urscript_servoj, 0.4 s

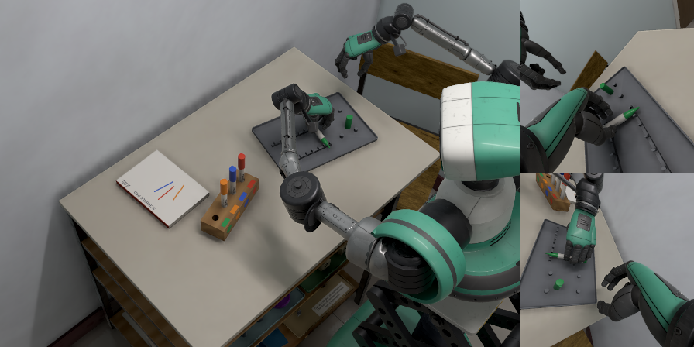R joints 63 58 -39 92 85 -73 -22, 577 -275 139, 2 1 -100, 70 71 2, 28, tips 15 26 124, 24 68 126, 6 68 125, -10 40 66, -22 39 60. L joints 84 4 -78 51 107 -67 -70, 558 -117 42, 5 -9 -99, 28 96 -8, 19, tips 15 -30 124, 21 -64 126, 4 -64 126, -13 -65 122, -28 -67 110. Torso joints 205. Base. Camera -145 918 1486, 39 -44 -80, -72 -69 3
servoj([1.1051, 1.0046, -0.6752, 1.6084, 1.4868, -1.2809, -0.3884]) # right
rq_move(182) # right
set_thumb([0.015, 0.026, 0.124]) # right
set_index([0.024, 0.068, 0.126]) # right
set_middle([0.006, 0.068, 0.125]) # right
set_ring([-0.010, 0.040, 0.066]) # right
set_little([-0.022, 0.039, 0.060]) # right
servoj([1.4707, 0.0678, -1.3551, 0.8924, 1.8750, -1.1668, -1.2170]) # left
rq_move(204) # left
set_thumb([0.015, -0.030, 0.124]) # left
set_index([0.021, -0.064, 0.126]) # left
set_middle([0.004, -0.064, 0.126]) # left
set_ring([-0.013, -0.065, 0.122]) # left
set_little([-0.028, -0.067, 0.110]) # left
set_torso([0.205])
set_base([0.000, 0.000, 0.0000])

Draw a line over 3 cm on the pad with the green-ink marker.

rq_move(181) # right
set_middle([0.006, 0.068, 0.124]) # right
set_little([-0.021, 0.039, 0.060]) # right
servoj([1.4394, 0.0582, -1.3550, 0.8681, 1.8625, -1.1509, -1.2469]) # left
set_index([0.021, -0.063, 0.125]) # left
set_little([-0.027, -0.067, 0.110]) # left
